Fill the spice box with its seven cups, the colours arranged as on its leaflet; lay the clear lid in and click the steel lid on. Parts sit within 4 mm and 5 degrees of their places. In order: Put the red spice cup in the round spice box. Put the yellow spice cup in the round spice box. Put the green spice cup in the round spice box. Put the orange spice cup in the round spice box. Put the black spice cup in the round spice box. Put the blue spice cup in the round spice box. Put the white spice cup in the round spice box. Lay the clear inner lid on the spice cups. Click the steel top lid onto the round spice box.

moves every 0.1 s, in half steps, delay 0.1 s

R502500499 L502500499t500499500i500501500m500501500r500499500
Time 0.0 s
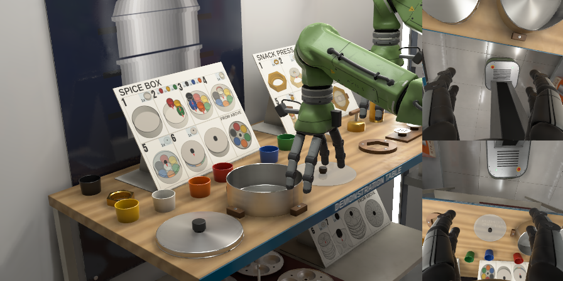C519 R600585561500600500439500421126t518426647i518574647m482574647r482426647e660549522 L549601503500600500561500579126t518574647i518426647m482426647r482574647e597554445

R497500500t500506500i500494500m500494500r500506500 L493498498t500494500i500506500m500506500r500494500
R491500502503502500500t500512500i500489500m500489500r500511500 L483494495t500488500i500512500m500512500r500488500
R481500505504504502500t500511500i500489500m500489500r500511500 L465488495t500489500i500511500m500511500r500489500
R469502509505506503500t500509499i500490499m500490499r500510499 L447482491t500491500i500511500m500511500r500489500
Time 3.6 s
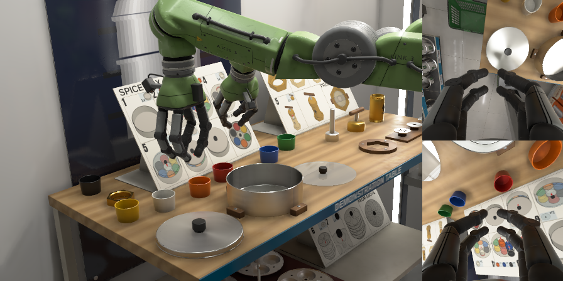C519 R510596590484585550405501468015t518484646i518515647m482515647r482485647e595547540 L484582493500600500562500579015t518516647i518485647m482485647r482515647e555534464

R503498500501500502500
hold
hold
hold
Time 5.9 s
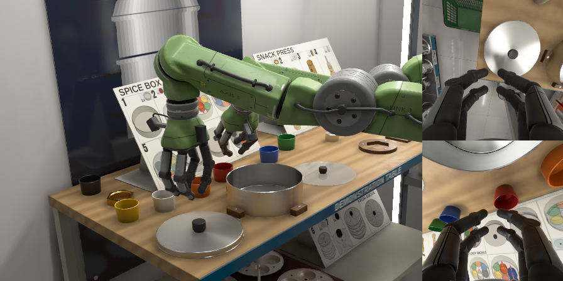C519 R510615590483585550405500468015t518484646i518515647m482515647r482485647e596568540 L485602493500600500562500579015t518516647i518485647m482485647r482515647e555554464

hold
hold
R498512507
R494526515
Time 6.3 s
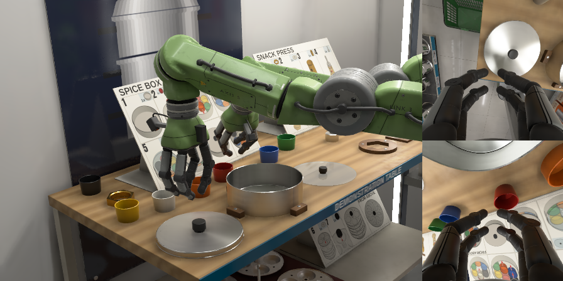C519 R510616591483585550405500468015t518484646i518515647m482515647r482485647e595568540 L485602493500600500562500579015t518516647i518485647m482485647r482515647e555554464

R493530516
R494530515
R496532511 L503498500
R499530506t500502500i500497500m500497500r500503500
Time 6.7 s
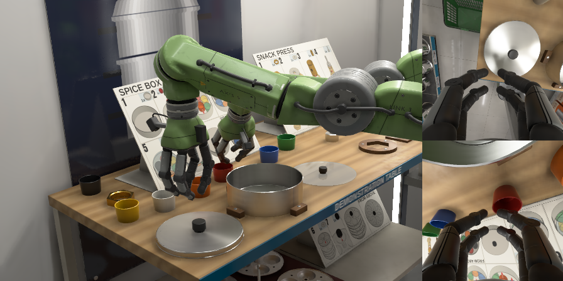C519 R508623594484585550405501468015t518484646i518515647m482515647r482485647e593566542 L485602493500600500562500579015t518516647i518485647m482485647r482515647e555554464

R504522502t500505500i500495500m500495500r500505500
R504512499i500495500m500495500r500505500
R503504500t500505500i500494500m500494500r500506500
R503500500t500505500i500494500m500494500r500506500
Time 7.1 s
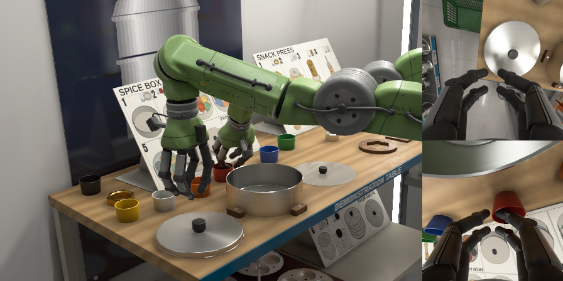C519 R508627594483585550405500468005t518490646i518510647m482510647r482490647e592567542 L485602493500600500562500579015t518516647i518485647m482485647r482515647e555554464

Rt500505500i500494500m500494500r500506500
Rt500502500i500499499
Rt500508496i500487493m500488494r500512494
Rt500516490i500475485m500476485r500524485
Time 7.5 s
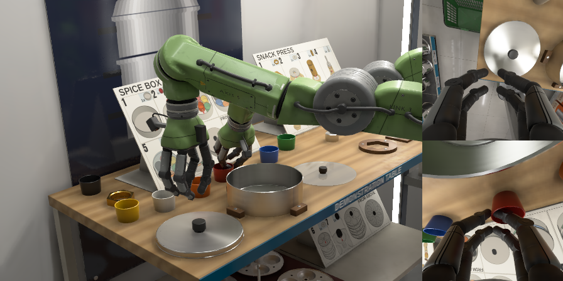C519 R508627594483585550405500468000t518492647i518508647m482506647r482494647e593567542 L485602493500600500562500579015t518516647i518485647m482485647r482515647e555554464

Rt500522487i500467479m500468478r500532478
hold
R503494500
R503482500
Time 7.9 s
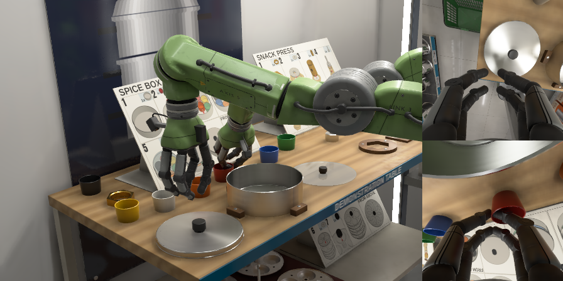C519 R508627594483585550405500468000t518494646i518506646m482505646r482495646e593567542 L485602493500600500562500579015t518516647i518485647m482485647r482515647e555554464

R506466495500502500500
R518448475498512501500
R530432451498524504500
R537418432498534504500
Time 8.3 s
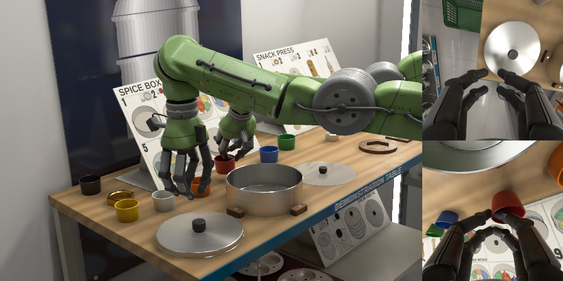C519 R510619591485585551403499474000t518494646i518506646m482505646r482495646e594567541 L485602493500600500562500579015t518516647i518485647m482485647r482515647e555554464

R545414418498540504500
R550444409498546504500
R551484407501546504500
R541506426501538502500
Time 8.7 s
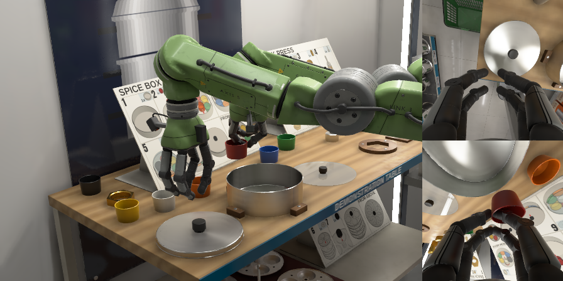C519 R521605570498585553400493507000t518494646i518506646m482505646r482495646e597568530 L485602492500600500561500579015t518516647i518485647m482485647r482515647e555554464

R527514450501526502500
R514510476500514500500
R508508494
R504502499
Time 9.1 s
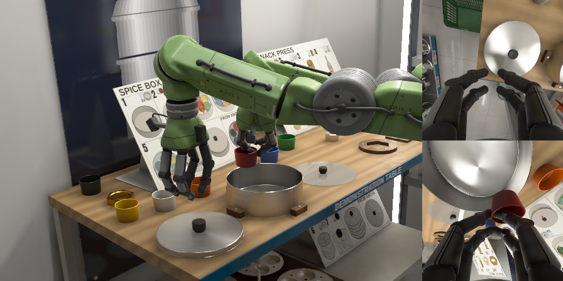C519 R524607564504585553402493519000t518494646i518506646m482505646r482495646e598569527 L485602493500600500562500579015t518516647i518485647m482485647r482515647e555554464

hold
hold
hold
R504524502
R503550503
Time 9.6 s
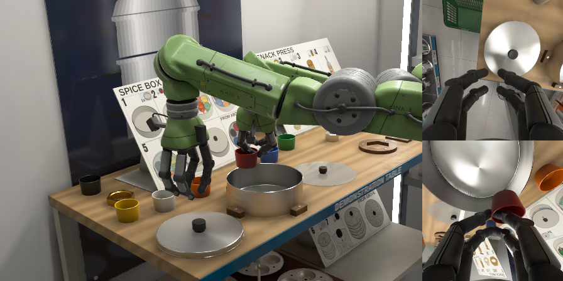C519 R524608564504585553402493519000t518494646i518506646m482505646r482495646e598570527 L485602493500600500562500579015t518516647i518485647m482485647r482515647e555554464

R503558503
R503552503500500500500
R504544502
R503536500
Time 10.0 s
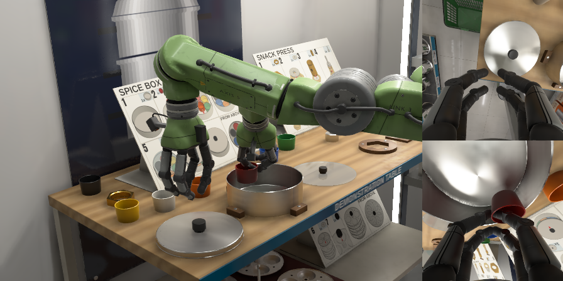C519 R524620564506585553402494520000t518494646i518506646m482505646r482495646e598573527 L485602493500600500562500579015t518516647i518485647m482485647r482515647e555554464

R503526497
R504520499t500516492i500476487m500476486r500524486
R503512500t500506497i500491496m500491496r500509496
Rt500499500i500501500m500501500r500499500
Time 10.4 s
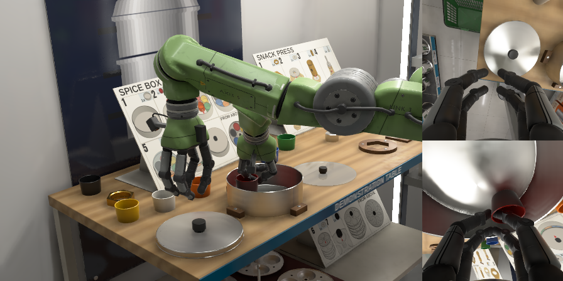C519 R524626564505585553402494520000t518494646i518506646m482505646r482495646e598574527 L485602493500600500562500579015t518516647i518485647m482485647r482515647e555554464

R503500500t500499500m500501500r500499500
Rt500499500i500501500m500501500r500499500
Rt500498500i500502500m500502500r500498500
Rt500495500i500505500m500506500r500494500
Rt500494500i500506500
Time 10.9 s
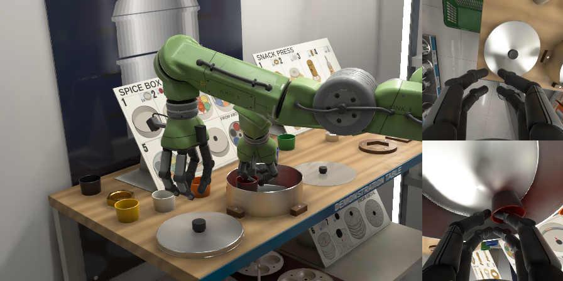C519 R524627564505585553402494520003t518490646i518509646m482508647r482492647e599574527 L485602493500600500562500579015t518516647i518485647m482485647r482515647e555554464

Rt500497500i500504500m500505500r500495500
hold
hold
R503484500 L500500503501492502500
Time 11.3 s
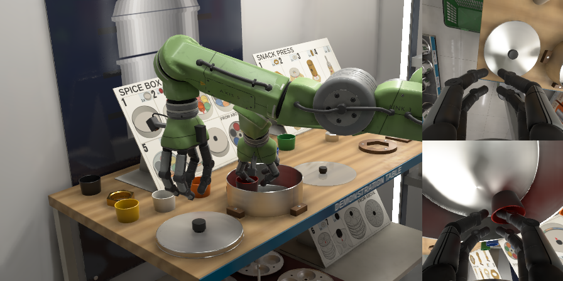C519 R524627564505585553402494520012t518486646i518514646m482513647r482487647e599574527 L485602493500600500562500579015t518516647i518485647m482485647r482515647e555554464

R503466500t500498500i500501500m500502500r500498500 L498500507501482504500
R503440500 L493502511501470504500
R506424508i500501500 L487504516502456506500
R515438542499496498500 L482506519505444509500
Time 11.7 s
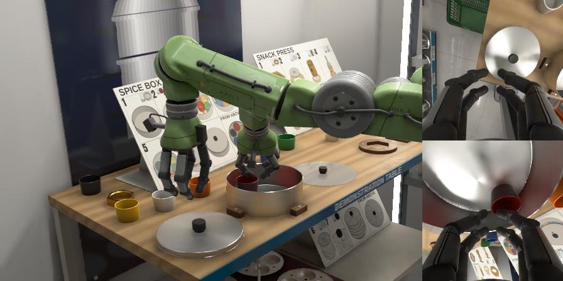C519 R524617564504585553402493519014t518485646i518515646m482515647r482485647e598572528 L483603494498600500547501588015t518516647i518485647m482485647r482515647e554556465

R525466580500490497500 L480506523506438511500
R531490606500488497500 L479508525508436509500
R534502616500486497500 L479508525508434509500
R535508618500486497500 L480508523510434510500
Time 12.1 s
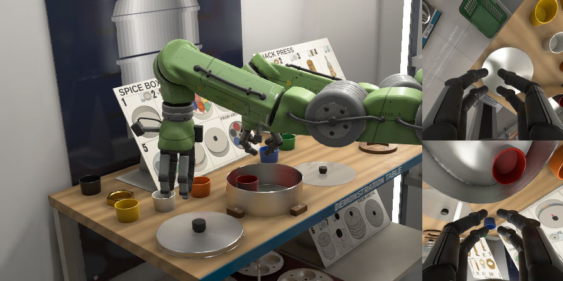C519 R529611582502585553401495512015t518484646i518515646m482516647r482484647e603574536 L477605499491600502501498600015t518516647i518484647m482485647r482515647e551561467

R535508618500486497500e519504549 L479508522510436510500
R534510616500484497500e520498548 L479506522512436508500
R534510616502484499500 L479506522513434510500
R537510616502486499500 L479508522515434509500
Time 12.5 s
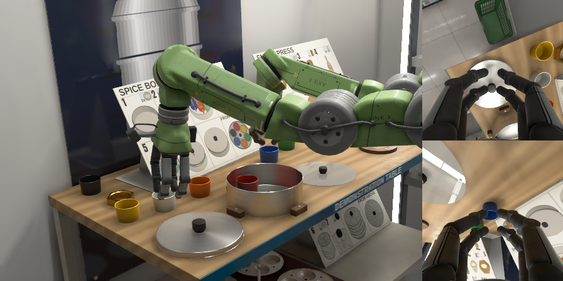C519 R536614608498585552400497500015t518484646i518515646m482516647r482484647e608575547 L472607504483599503454489588015t518516647i518484647m482485647r482515647e550566470

R536508615502486499500 L479508525516436507500
R532508607502486499500 L479508525518436509500
R529508597502486499500 L479508522519436508500
R524506578502490499500 L478508520521436507500
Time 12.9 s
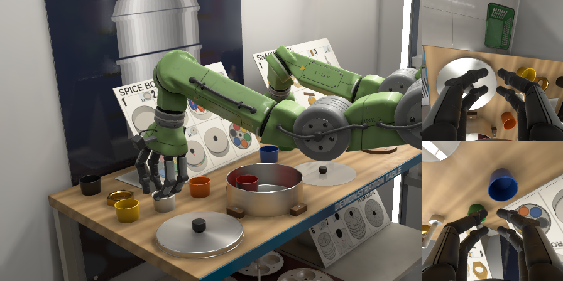C519 R543616633494585552401499490015t518484646i518515646m482516647r482484647e610573558 L466609510475597505419477554015t518516647i518484647m482484647r482515647e548569472

R518502555502492499500 L478508520521436507500
R510500528 L479508522522436508500
R503498510 L479508522523436507500
L478508520525438506500
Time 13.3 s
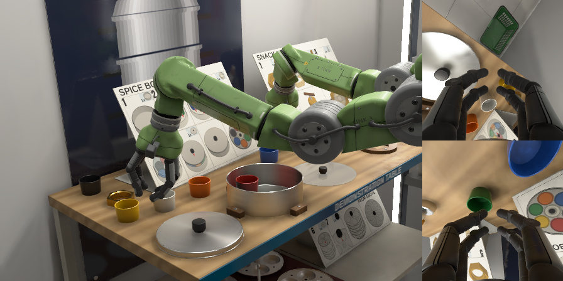C519 R545617643492585552401500485015t518484646i518515646m482516647r482484647e610572562 L461611515468595506406468506015t518516647i518484647m482484647r482515647e547570475

L478508520525438506500
L479508522528438506500
L478508523528440506500
L479508522529440505500
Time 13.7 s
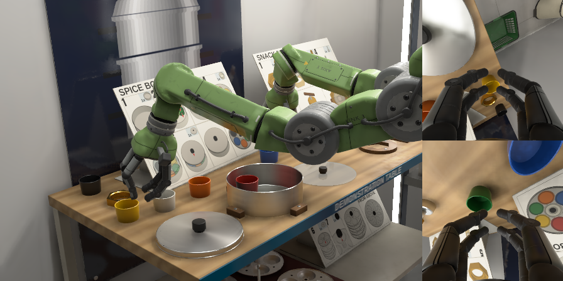C519 R546617644492585552401500485015t518484646i518515646m482516647r482484647e610572562 L455613520461592508416468457015t518516647i518484647m482484647r482515647e545571477

L479506522531440506500
L479508522532440505500
L478508520532442505500
L479508519532446505500
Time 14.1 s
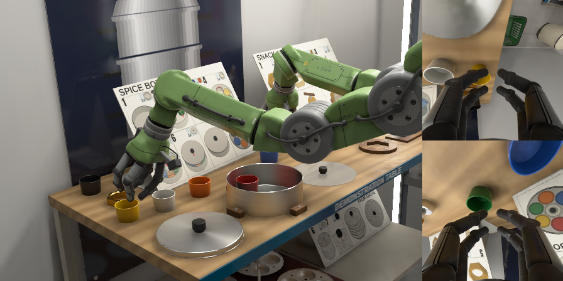C519 R546617644492585552401500485015t518484646i518515646m482516647r482484647e610572562 L450615525455589509441478422015t518516647i518484647m482484647r482515647e544571479

L482506519529452505500
L487504516524462504500
L492502509517472502500
L497500503511484501500
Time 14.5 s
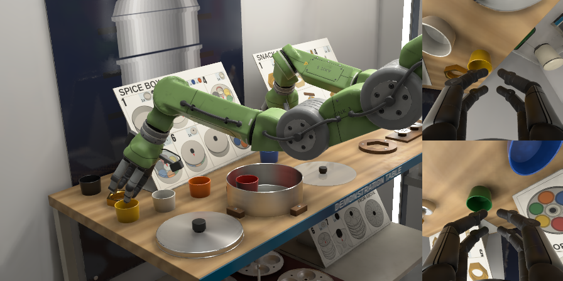C519 R546617644492585552401500485015t518484646i518515646m482516647r482484647e610572562 L446617529449585510475497403015t518516647i518484647m482484647r482515647e543570481

L500498500
hold
L502498499500500500500
hold
hold
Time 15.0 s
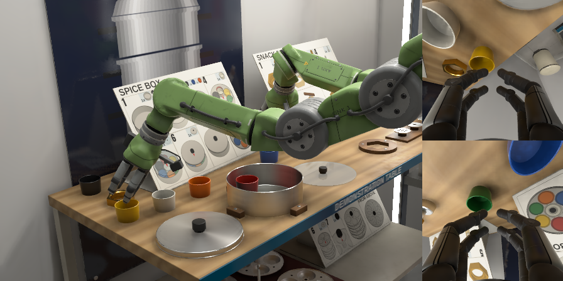C519 R546617644492585552401500485015t518484646i518515646m482516647r482484647e610572562 L445617530448585510480500402015t518516647i518484647m482484647r482515647e543570481

hold
hold
R503498497 L502498496
R502498496 L502496496
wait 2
